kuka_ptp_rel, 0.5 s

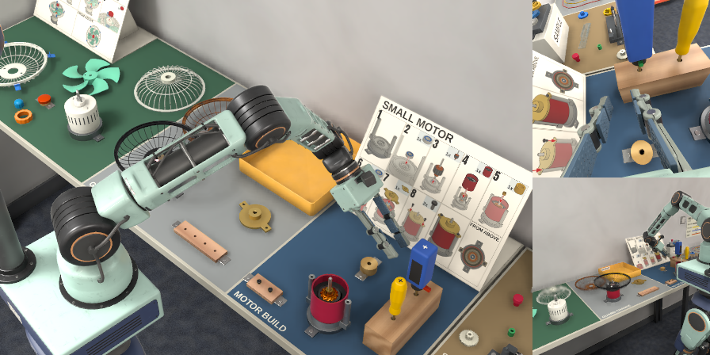R joints 20 64 26 83 -88 69 -45, 621 -241 123, 8 -76 -65, -99 -13 2, 33. Torso joints 441. Base. Camera -315 -905 1418, 46 55 -70, 76 -65 -1

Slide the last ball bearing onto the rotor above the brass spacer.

PTP_REL {A1 -2.68, A2 12.25, A3 -1.41, A4 -19.64, A5 1.28, A6 0.04, A7 -7.14}
GRIP(35.8)
